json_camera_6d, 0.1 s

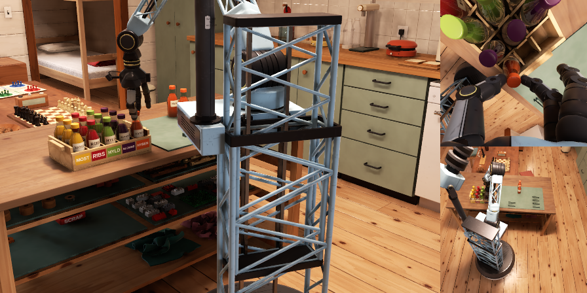R -324 -134 1930, 0 92 40, 7 -40 92, 27, tips 0 -26 176, 30 94 176, 0 24 178, -30 94 176. Base. Camera 1464, 0 -95 -33
{"arm": {"position": [-0.324, -0.134, 1.930], "rotation": [-0.998, -0.024, 0.064, 0.068, -0.397, 0.915], "gripper": 0.027, "thumb": [0.000, -0.026, 0.176], "index": [0.030, 0.094, 0.176], "middle": [0.000, 0.024, 0.178], "ring": [-0.030, 0.094, 0.176]}, "base": [0.000, 0.000, 0.000]}

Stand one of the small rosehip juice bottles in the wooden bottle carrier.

{"arm": {"position": [-0.324, -0.145, 1.927], "rotation": [-0.998, -0.023, 0.063, 0.067, -0.397, 0.915], "gripper": 0.033, "thumb": [0.000, -0.031, 0.176], "index": [0.030, 0.100, 0.174], "middle": [0.000, 0.029, 0.178], "ring": [-0.030, 0.100, 0.174]}, "base": [0.000, 0.000, 0.000]}
